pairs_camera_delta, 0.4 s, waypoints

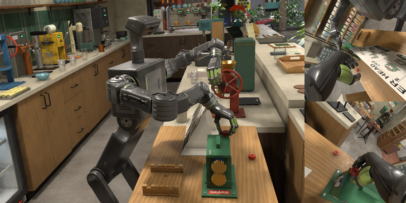R 327 133 1507, 8 96 28, 99 -3 -17, 27, tips 12 26 124, 21 67 125, 3 69 125, -12 62 121, -28 64 109. L 336 -98 1808, 24 96 13, 50 -23 83, 25, tips 15 -27 124, 21 -67 126, 3 -67 125, -13 -67 121, -27 -69 109. Base. Camera 767, -7 -96 -28

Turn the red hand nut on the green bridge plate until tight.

R: position x=+1 y=+1 z=-2 rotation rx=+1.0 ry=+12.8 rz=+3.7 grip=-15 thumb thumb_x=+8 thumb_y=+35 thumb_z=-15 index index_x=-1 index_y=-21 index_z=-7 middle middle_x=+1 middle_y=-13 middle_z=-4 ring ring_x=+0 ring_y=-1 ring_z=+0 little little_x=+0 little_y=-1 little_z=+0 | L: position x=+0 y=+0 z=-1 grip=+1 thumb thumb_x=+0 thumb_y=+0 thumb_z=+0 index index_x=+0 index_y=+0 index_z=+0 middle middle_x=+0 middle_y=+0 middle_z=+0 ring ring_x=+0 ring_y=-1 ring_z=+0 little little_x=+0 little_y=+0 little_z=+0 | base forward=+0 left=+0 turn_left=+0.0
